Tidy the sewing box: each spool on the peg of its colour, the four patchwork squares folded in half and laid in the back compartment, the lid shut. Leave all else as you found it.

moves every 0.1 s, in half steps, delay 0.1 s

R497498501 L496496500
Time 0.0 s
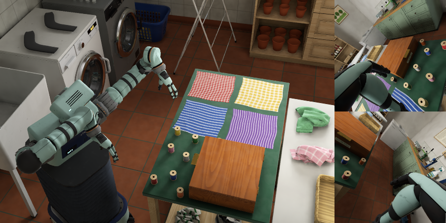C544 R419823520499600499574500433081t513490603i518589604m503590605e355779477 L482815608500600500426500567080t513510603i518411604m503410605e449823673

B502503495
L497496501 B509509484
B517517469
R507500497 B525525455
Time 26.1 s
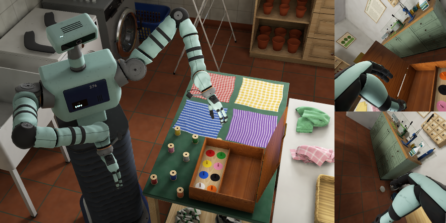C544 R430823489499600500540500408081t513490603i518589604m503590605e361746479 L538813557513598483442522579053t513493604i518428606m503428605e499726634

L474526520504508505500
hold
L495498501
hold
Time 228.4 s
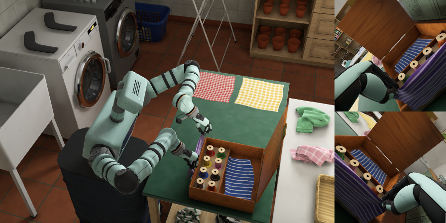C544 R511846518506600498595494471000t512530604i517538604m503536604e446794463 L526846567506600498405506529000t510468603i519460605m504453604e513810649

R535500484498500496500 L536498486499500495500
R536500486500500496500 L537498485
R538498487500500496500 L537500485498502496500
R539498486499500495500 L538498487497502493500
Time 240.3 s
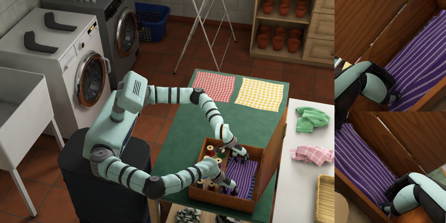C544 R551883507501600500595499470017t513524605i517553605m503554606e469819472 L569883552501600500404500529016t512475604i517446605m503446606e520840630

hold
hold
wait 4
R500486500 L500486500
R504476498 L503476499498502499500
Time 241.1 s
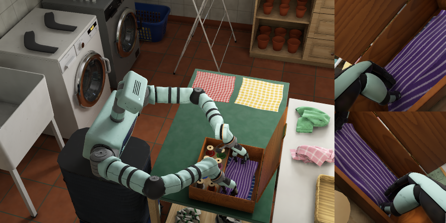C544 R551883507501600500595499470017t513524605i517553605m503554606e469819472 L569883552500600500404500529016t512475604i517446605m503446606e520840630

R516474493501498498500 L511474497
R531476491 L520476493
R543482486500500500500 L528480491
R546488485 L531486491
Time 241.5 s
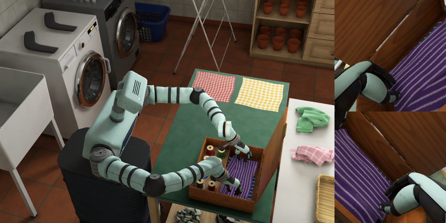C544 R557878506501600500596499471017t513524605i517553605m503554606e470818474 L573878551501600499405501530016t512475604i517446605m503446606e520838628

R528492491 L519492495
L504494498501500498500
hold
hold
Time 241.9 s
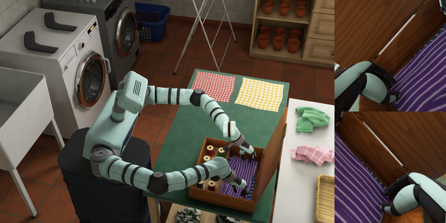C544 R562877504501600500596499470017t513524605i517553605m503554606e473819478 L577877550501600500405501530016t512475604i517446605m503446606e520837624

R508506498 L505506499
R517516494 L516518496
R516520493 L515522495
R509518496 L508518498
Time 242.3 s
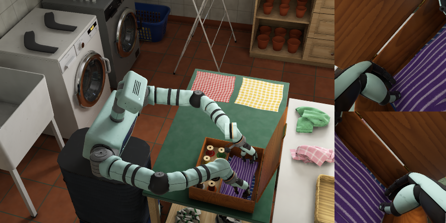C544 R565880503501600500596499470017t513524605i517553605m503554606e474821479 L579880549501600500405501530016t512475604i517446605m503446606e519839622

R500512500 L499512502
R491508504 L492508502
R485504505 L486504503
R483500506 L483502506
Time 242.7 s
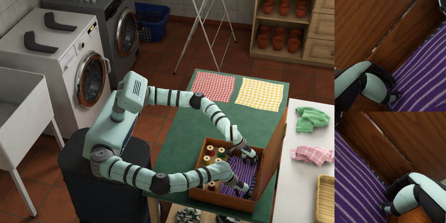C544 R565883503501600500596499471017t513524605i517553605m503554606e475823480 L579883549501600500405501530016t512475604i517446605m503446606e519841621

R481498505 L482498508
R478496506 L480496507
R477496507 L478498506
R478496506 L480498507
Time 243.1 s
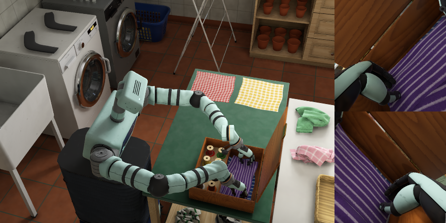C544 R561883504501600500596499470017t513524605i517553605m503554606e473822477 L576883550501600500405501530016t512475604i517446605m503446606e519841625

L487496506
hold
hold
hold
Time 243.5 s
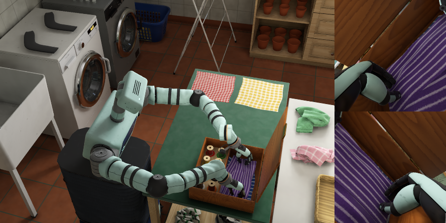C544 R559883505501600500596499470017t513524605i517553605m503554606e472821476 L574883551501600500405501530016t512475604i517446605m503446606e520841627

R495498501 L496498500
R492500502 L493498500
R491500504 L491498504
R488498505 L490498506e501496503
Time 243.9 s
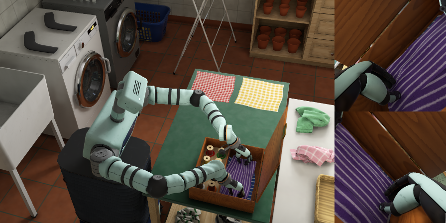C544 R559884505501600500596499470017t513524605i517553605m503554606e472821476 L573884551501600500405501530016t512475604i517446605m503446606e519841627

R486496503 L488498505
R486496503 L489496503
R489498503 L492496502
R495498501
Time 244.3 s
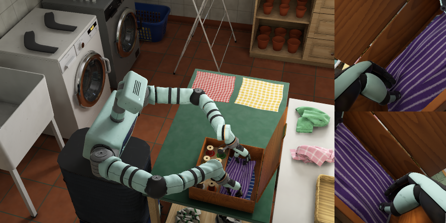C544 R556884506501600500596499470017t513524605i517553605m503554606e471821474 L571884551501600500405501530016t512475604i517446605m503446606e520840628

hold
L497498501
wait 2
L497496501497500493500
L496496502497500486500
R496496502 L493496503496500484500
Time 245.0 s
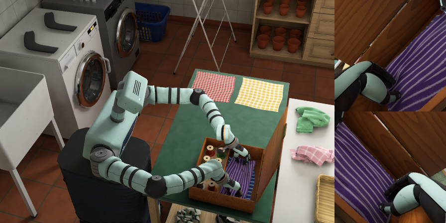C544 R556884506501600500596499470017t513524605i517553605m503554606e471820474 L571884551503600499405503530016t512475604i517446605m503446606e520841629

R493496503 L493496503495500485500
R492496502 L492498502496500491500
R492496502 L487498502
R492496502 L486496503
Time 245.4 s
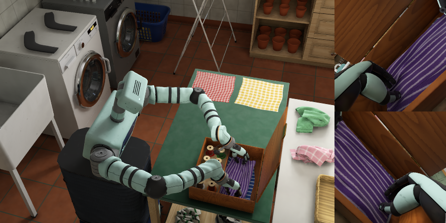C544 R555884506501600500596499470017t513524605i517553605m503554606e471820474 L570884552513599496405514530016t512475604i517446605m503446606e519842633

R490498501 L488498505
R492498502 L488498505
R492496502 L489496503
L492496502
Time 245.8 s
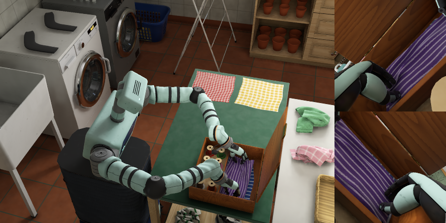C544 R554884506501600500596499470017t513524605i517553605m503554606e470820473 L568884552513599496406514530016t512474604i517446605m503446606e519842634

Lt500501500
L497498501
hold
hold
R497492501 L497490501
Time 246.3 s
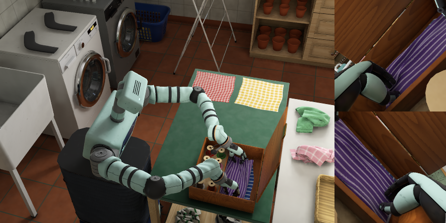C544 R554884507501600500596499470017t513524605i517553605m503554606e470820473 L567884553513599496405514530016t512474604i517446605m503446606e519842634

R497484501 L498482499501500503500t501502501
R500476500 L503474499503500507500t500501501
R503468499 L505466499504500509500
R508458495 L511458497503500511500t500499500
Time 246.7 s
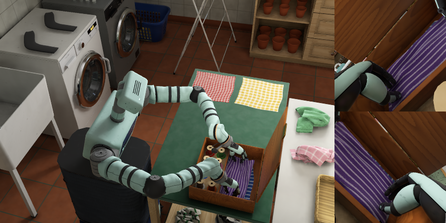C544 R554881507501600500596499471017t513524605i517553605m503554606e470818473 L568881552511599497405511530017t513476605i517446605m503446606e519840634

R512450491 L518450497503500511500
R516444489 L522442499504500509500
R516438489502500501500 L520436498502500508500
R510436492 L514436499
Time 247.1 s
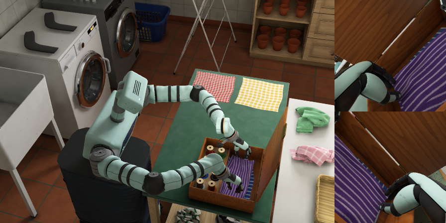C544 R557871505501600500596499471017t513524605i517553605m503554606e469814474 L572871552502600500405502530017t513475605i517446605m503446606e520834629

R504442493 L506440501
R501462498 L501462503
hold
hold
